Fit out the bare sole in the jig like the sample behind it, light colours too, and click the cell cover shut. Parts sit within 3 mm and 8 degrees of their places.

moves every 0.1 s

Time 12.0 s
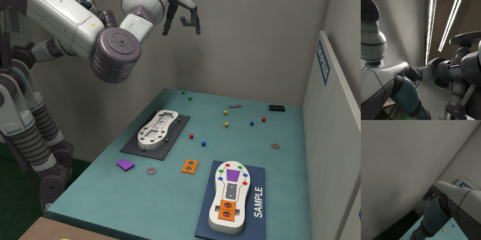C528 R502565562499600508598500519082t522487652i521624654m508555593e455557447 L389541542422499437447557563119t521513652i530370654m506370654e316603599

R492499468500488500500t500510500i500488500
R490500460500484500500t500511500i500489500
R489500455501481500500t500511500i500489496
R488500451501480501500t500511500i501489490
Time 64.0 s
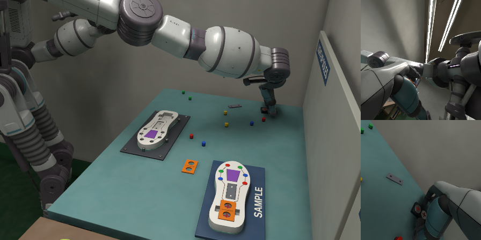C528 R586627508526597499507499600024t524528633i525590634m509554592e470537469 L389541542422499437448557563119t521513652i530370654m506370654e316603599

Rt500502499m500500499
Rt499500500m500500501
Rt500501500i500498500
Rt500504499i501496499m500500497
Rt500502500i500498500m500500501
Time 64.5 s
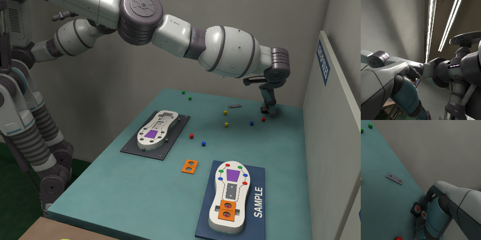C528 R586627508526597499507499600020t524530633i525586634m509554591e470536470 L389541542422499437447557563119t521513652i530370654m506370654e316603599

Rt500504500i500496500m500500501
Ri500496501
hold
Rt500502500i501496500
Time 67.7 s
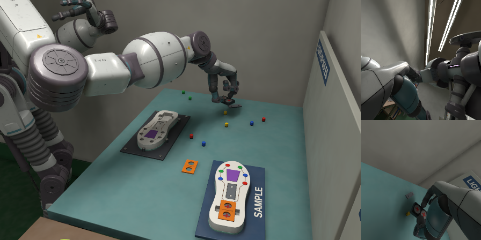C528 R540612497524596483580491559015t525533634i527581636m509556578e432557405 L389541542422499437447557563119t521513652i530370654m506370654e316603599

R463501491500518499500
R463500491500518499500
R463501492500518499500
R464501491499518499500
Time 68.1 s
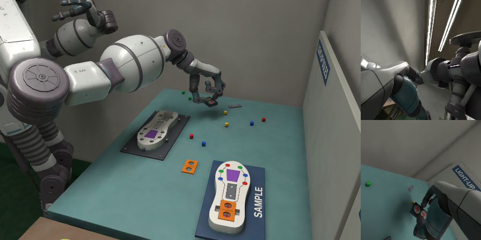C528 R525612493521595478592488538015t525533634i527581636m509556578e422563402 L389541542422499437447557563119t521513652i530370654m506370654e316603599

R463502491499518499500e483513500
R463501492499518499500
R463502492499518499500
R464502492499518500500
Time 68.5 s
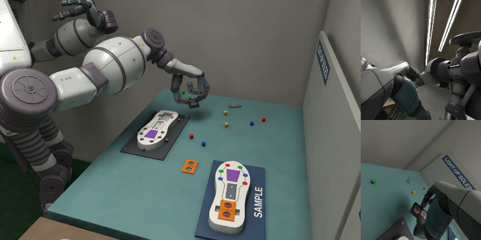C528 R510612489518595473598485513015t525533634i527581636m509556578e414569402 L389541542422499437447557563119t521513652i530370654m506370654e316603599

R464503491498519500500
R464505491498518500500e486515509
R464507492498518500500e486515509
R469508493498516500500e487514510
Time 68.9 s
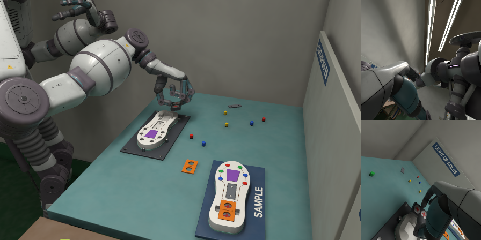C528 R495613485512594469598483488015t525533634i527581636m509556578e407575404 L389541542422499437448557563119t521513652i530370654m506370654e316603599

R473510494498514500500e488514510
R479511496498511500500
R485510497499508501500
R492507499499504501500
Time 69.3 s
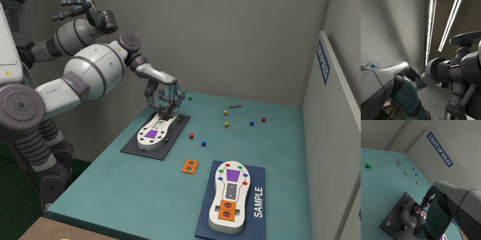C528 R487616484508594467595483475015t525533634i527581636m509556578e402580407 L389541542422499437448557563119t521513652i530370654m506370654e316603599

hold
hold
hold
R500500499
R501501497501501500500
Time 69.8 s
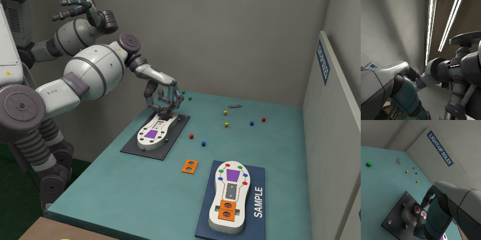C528 R486617484508594466595483475015t525533634i527581636m509556578e402580408 L389541542422499437448557563119t521513652i530370654m506370654e316603599

R502502495502501500500
R503502495503500500500
R503502495503500499500
R502502496
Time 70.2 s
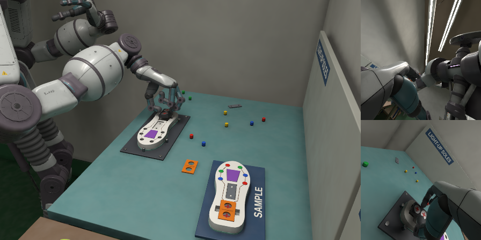C528 R487618482508595469595483473015t525533634i527581636m509556578e400579406 L389541542422499437447557563119t521513652i530370654m506370654e316603599

R500502498
R500501500
R500502500
R500502501
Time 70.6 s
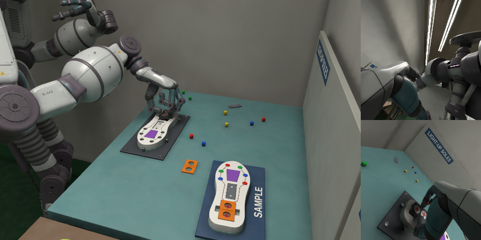C528 R487618481508595470595483473015t525533634i527581636m509556578e399579405 L389541542422499437447557563119t521513652i530370654m506370654e316603599

R500501502
R501501502
R500503501
hold
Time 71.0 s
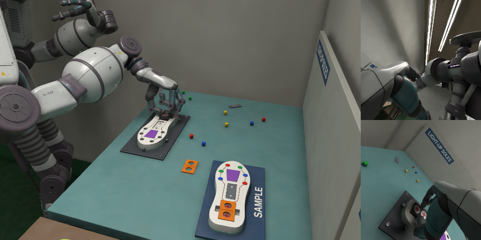C528 R488619482508595470595483473015t525533634i527581636m509556578e399580406 L389541542422499437448557563119t521513652i530370654m506370654e316603599

R498501501
R498500501
R497500501
R498501500
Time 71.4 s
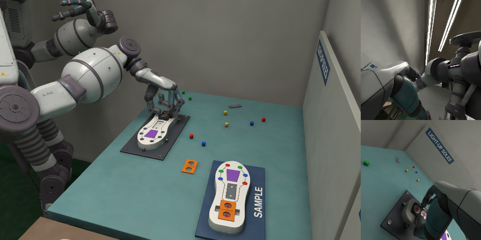C528 R487620482508595470595483473015t525533634i527581636m509556578e399580406 L389541542422499437448557563119t521513652i530370654m506370654e316603599

R500502500
hold
R500501500
hold
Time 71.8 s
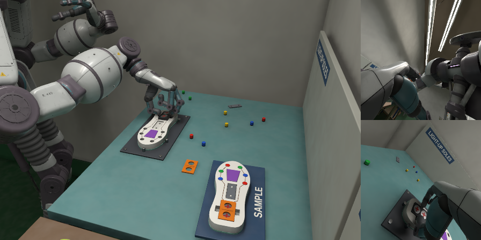C528 R487620482508595470595483473015t525533634i527581636m509556578e399580406 L389541542422499437447557563119t521513652i530370654m506370654e316603599

hold
Rt501504498i500496498
Rt499500500i500499500
Rt500499500i500501500
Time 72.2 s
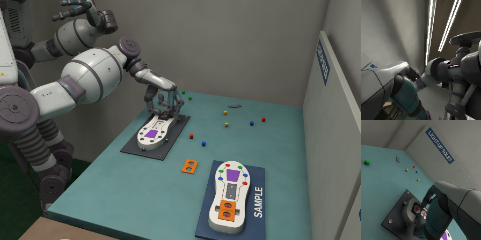C528 R487620482508595470595483473015t525533634i526581636m509556578e399580406 L389541542422499437447557563119t521513652i530370654m506370654e316603599

hold
Rt500498500i500502500
Rt500497500i499505500m500499506
Rm500499507
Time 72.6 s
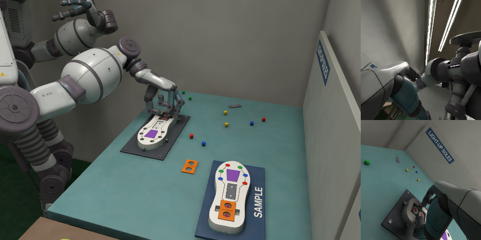C528 R486620482508595470595483473019t525531633i526585636m509555581e399580406 L389541542422499437448557563119t521513652i530370654m506370654e316603599

Rm500499507
Rm500500504
hold
R501497499
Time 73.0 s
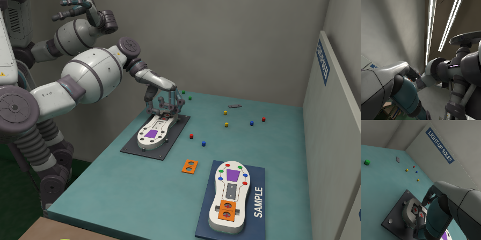C528 R486620482508595470595483473021t525530633i525587636m509554587e399580406 L389541542422499437447557563119t521513652i530370654m506370654e316603599

R501490499501500500500
R502484494502500500500t499504500i500496500m500500506e504492491
R503482485503500500500t499505500i500494500
R506485473504500501500
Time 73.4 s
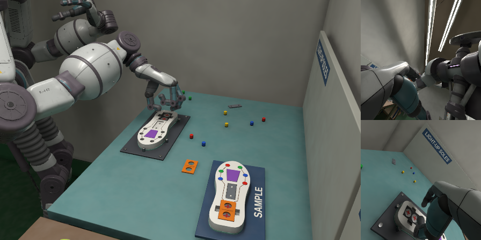C528 R488614478508596473595484472015t524533633i526582636m509554592e399577402 L389541542422499437447557563119t521513652i530370654m506370654e316603599

R510490462506500501500i501494500
R512495453507500501500t500501500i501494500e485467458
R513498448508500501500t500501500i501494500
R514499447509500501500t500502500i500494500
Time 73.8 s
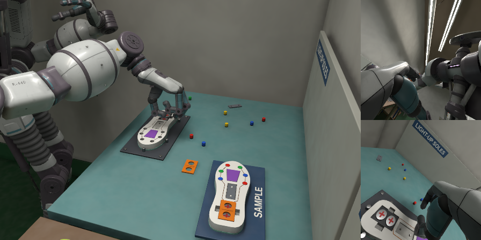C528 R492612459507598482595489471009t524535633i527576636m509554593e394565387 L389541542422499437447557563119t521513652i530370654m506370654e316603599

R514500447509500501500t500504500i500494500
R513500447508500501500t500504500i500494500e483452461
R513500447508499501500t500504500i501494500
R514503447508500500500t500504500i501494500
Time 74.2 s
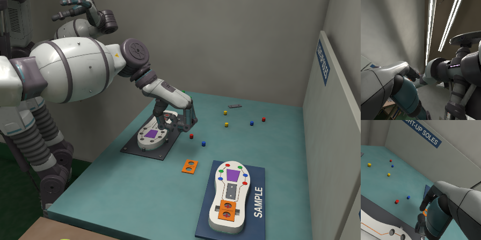C528 R498612438505600494595494471001t524540634i527568636m509554593e387546371 L389541542422499437447557563119t521513652i530370654m506370654e316603599

R513509449508500501500t500505500
R512512455508500501500t500505499
R510513463507500500500t500505499i500499499
R507514472505500500500t500505500e498484493
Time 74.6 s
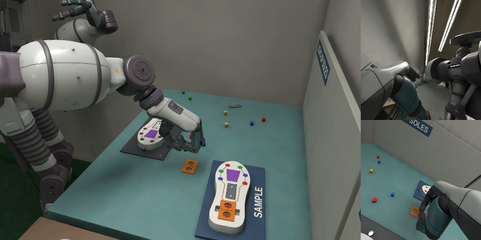C528 R502617421504600505595498470000t524545633i528565636m509554593e382533363 L389541542422499437447557563119t521513652i530370654m506370654e316603599

R504512481t500504500
R503507489501500500500t500504500
Rt501500500
Rt501501499i501497499m500500498
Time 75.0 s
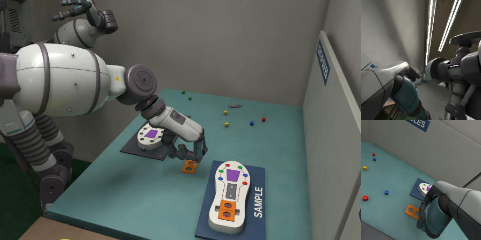C528 R503620416504600506595499470000t524548633i528566636m509555593e382530362 L389541542422499437448557563119t521513652i530370654m506370654e316603599

R499501500t501501499m500500496
Rt500502499i500498499
R502501501m500500496
R505503504m500500497
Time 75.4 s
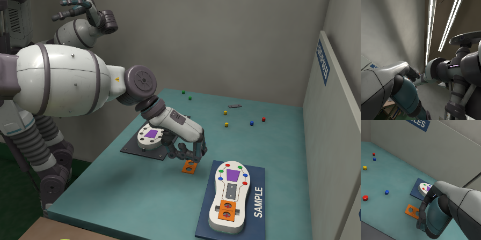C528 R504620417504600506595498470000t524548633i528564635m509555588e382531362 L389541542422499437448557563119t521513652i530370654m506370654e316603599

R507506507m500500497
R508509509
R506512507
R504513504
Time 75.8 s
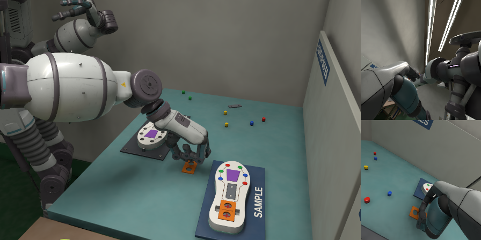C528 R506624420503600506595499470000t524548633i528565635m509555586e384538366 L389541542422499437448557563119t521513652i530370654m506370654e316603599

R501512501
R500509500
R500506500
hold
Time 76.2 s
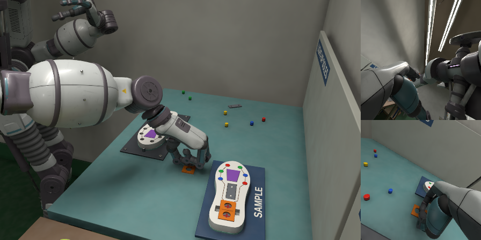C528 R506628420504600506595499470000t524548633i528564635m509555586e383541367 L389541542422499437448557563119t521513652i530370654m506370654e316603599

hold
Rt501506497i501494497
Rt502511494i502490494m500500498
R499501499t502513493i502488492m500500496
R496501499
R493500498i502489494m500500496
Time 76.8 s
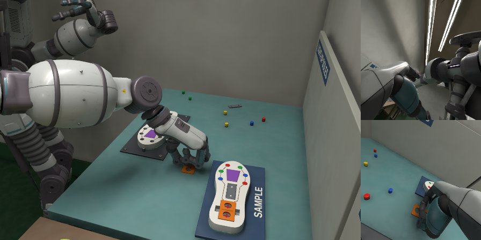C528 R506628420503600506595499470000t524549632i530563634m509555582e383541367 L389541542422499437447557563119t521513652i530370654m506370654e316603599

R490501498t502512494m500501497
R489501498
R489502498t503513494
R490502498m500500499
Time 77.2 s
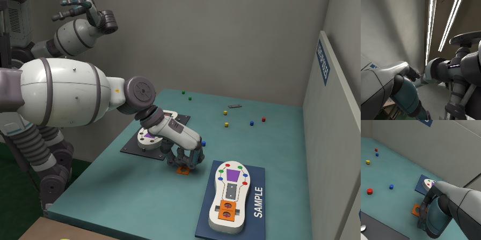C528 R502628419504600506595498470000t523550632i528563634m509556579e381538365 L389541542422499437448557563119t521513652i530370654m506370654e316603599

R491502498
R494502499t503510495i502492495m500501498
R497502499t502505497i501496498m500501497
Rt501501499i500501500m500501497
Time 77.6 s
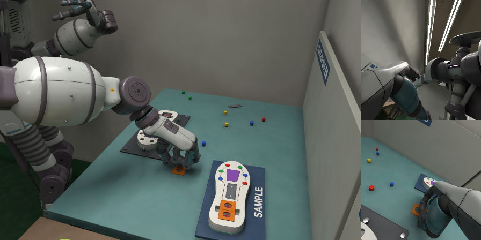C528 R499628418504600506595498470000t524550632i530563634m509556577e379536364 L389541542422499437447557563119t521513652i530370654m506370654e316603599

Rt500499500i498502501m500499500
Rt500499500m500499504
R500498500t500497501i500504501m500499506
R500492500t500488502i498514502m500498508
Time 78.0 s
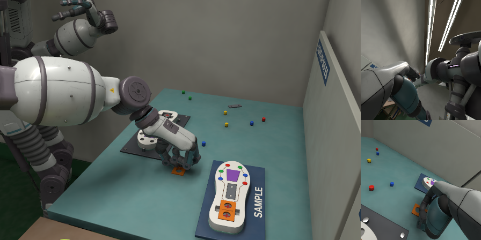C528 R499628418503600506595499470000t523548632i528566635m509555580e379535364 L389541542422499437447557563119t521513652i530370654m506370654e316603599

R499485500501499500500t500481500i497524501m500499511
R498480498500497500500t500478500i497524500m500499510
R495484495500496500500i498515499m500501507
R493494493500496500500
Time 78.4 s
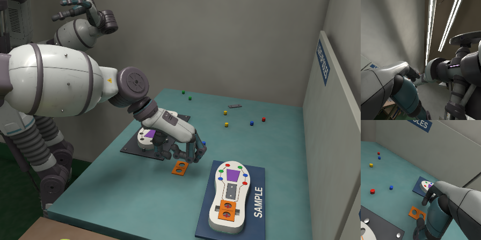C528 R498621417504600506596498473027t523526633i525592636m509554591e380527361 L389541542422499437448557563119t521513652i530370654m506370654e316603599

R493502494
R496502496t501500500
Ri500499500
hold
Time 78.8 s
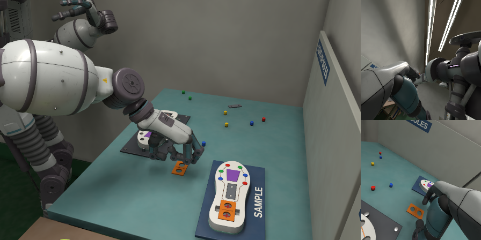C528 R496621416504600507597498475030t524524633i525593635m509555592e379523359 L389541542422499437447557563119t521513652i530370654m506370654e316603599

Rt500501500
R502502501
R505504503
R508507504500501500500
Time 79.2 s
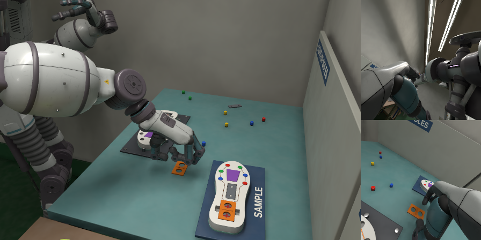C528 R498622416503600507597498475028t524525633i525592635m509555592e379525360 L389541542422499437448557563119t521513652i530370654m506370654e316603599

R510509506500502500500
R508512506500502500500
R504514504
R502512501
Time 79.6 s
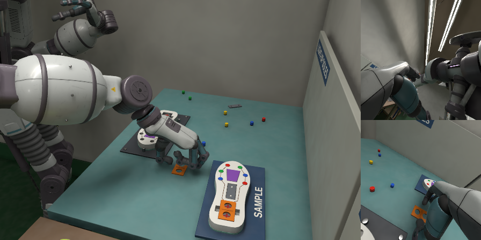C528 R500627418503600507596499473028t524525633i525592635m509555592e380534364 L389541542422499437448557563119t521513652i530370654m506370654e316603599

R501509499
R500506500
hold
hold
R499501500i500499500
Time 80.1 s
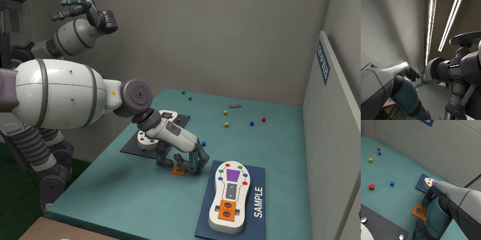C528 R500629418504600507596498473028t524525633i525592635m509555592e380537365 L389541542422499437448557563119t521513652i530370654m506370654e316603599

R499500500t500503500i500497499m500499499
Rt500505500i500495499m500499496
Rt500506499i500494499
Rt501505499i501495499m500500496
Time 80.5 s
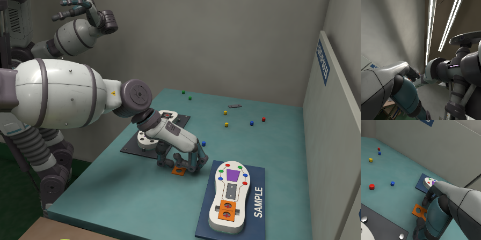C528 R500629418503600507596498473021t524529633i525587634m509554589e380536364 L389541542422499437447557563119t521513652i530370654m506370654e316603599

Rt500504499m500500496
Rt500496501i500501501m500500499
Rt500499501i500499501m500500506
Rt500502501i500497501
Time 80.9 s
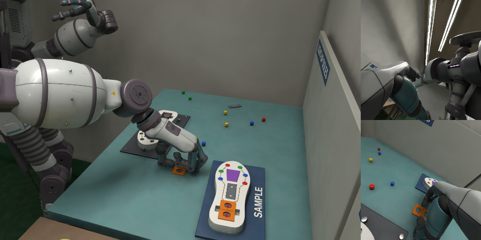C528 R500629418503600507596498473020t524530633i526585635m509554588e380536364 L389541542422499437448557563119t521513652i530370654m506370654e316603599

Ri500496501
Rt500504500i501496501
Rt500504500i501495500
R500500500t500500499i500499499
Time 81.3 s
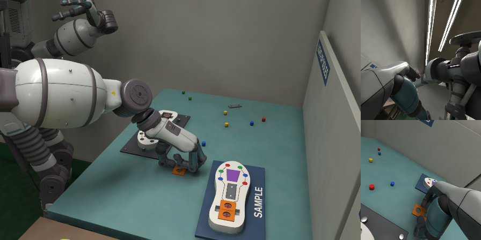C528 R500629418504600507596498473014t524533634i526582636m509554593e380536364 L389541542422499437448557563119t521513652i530370654m506370654e316603599

Rt500502498i500497498m500500497
Rt500504497i500495497m500499496
Ri501496498
R500498500t500505498i501494498m500500496
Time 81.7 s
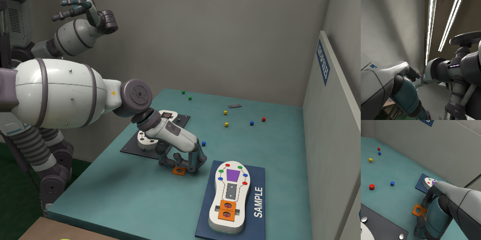C528 R500629418503600507596498473014t524533633i526582635m509553590e380536364 L389541542422499437447557563119t521513652i530370654m506370654e316603599

R500491501m500500496
R500483502m500500496
R499473505499500499500m500500496
R497468511
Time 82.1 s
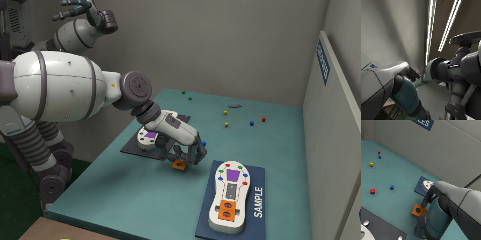C528 R500622419504600506596498473014t524533633i526582635m509554585e380532363 L389541542422499437448557563119t521513652i530370654m506370654e316603599

R494469523498500500500m500500496
R492476535498500500500
R490486546498500500500m500501497
R489494553498500500500e508540520
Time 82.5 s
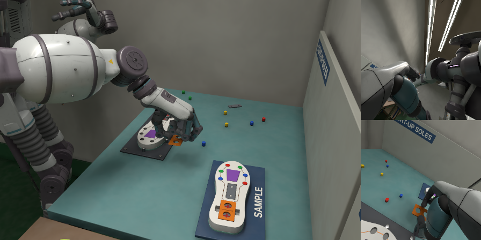C528 R497612432505600504596496473014t524533633i526582635m509554581e382535364 L389541542422499437448557563119t521513652i530370654m506370654e316603599

R488499557497500500500e511546525
R488500558497500499500m500501498
R487502557497500499500
R488501556
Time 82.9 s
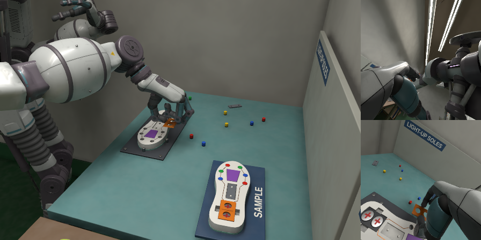C528 R492612456506600500596494473015t524533633i526582635m509555579e386555376 L389541542422499437448557563119t521513652i530370654m506370654e316603599

R488505555498499500500
R489510553498499500500e513539539
R490514546498500499500e511533535
R493515536498500499500e507526530
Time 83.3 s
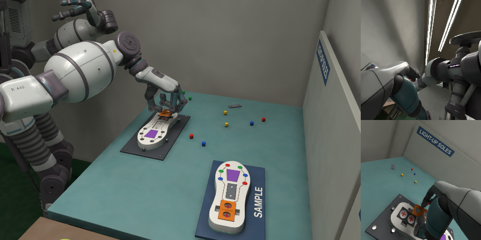C528 R489614475507600497596493474015t524533633i526582635m509555578e391571391 L389541542422499437448557563119t521513652i530370654m506370654e316603599

R494515525e503519522
R497509516
R498507507
R499502502
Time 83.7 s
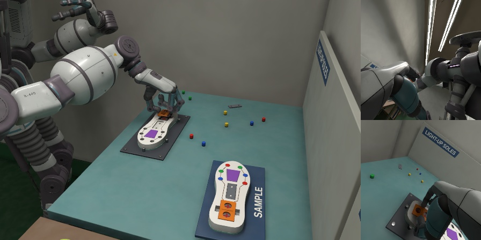C528 R486620485507600496596492474015t524533633i526582635m509555578e392577398 L389541542422499437448557563119t521513652i530370654m506370654e316603599

R500500500
hold
R501501499
R502502496500502500500
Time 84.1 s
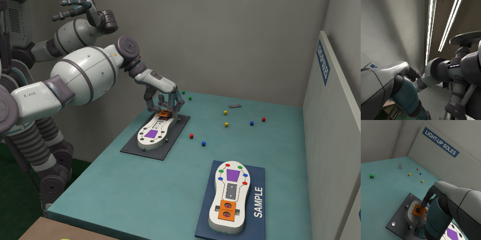C528 R487620485507600496596492474015t524533633i526582635m509555578e392577398 L389541542422499437448557563119t521513652i530370654m506370654e316603599

R503503493500503501500
hold
R502501498
R501502500
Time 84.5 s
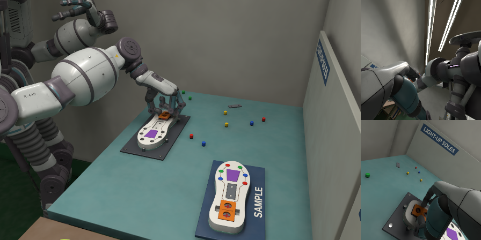C528 R488621483506600496596493471015t524533633i526582635m509555578e392577398 L389541542422499437447557563119t521513652i530370654m506370654e316603599

R500502500
R499502501
R499501502
R499501502
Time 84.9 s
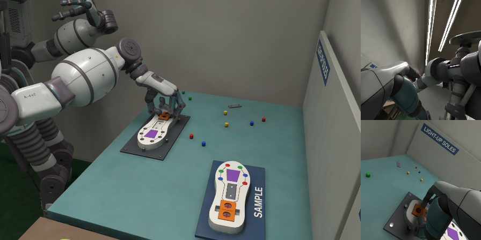C528 R487622483506600496596493471015t524533633i526582635m509555578e391577398 L389541542422499437448557563119t521513652i530370654m506370654e316603599

R499500502
hold
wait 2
Rt501503499i501495498
Rt500501500i500499500
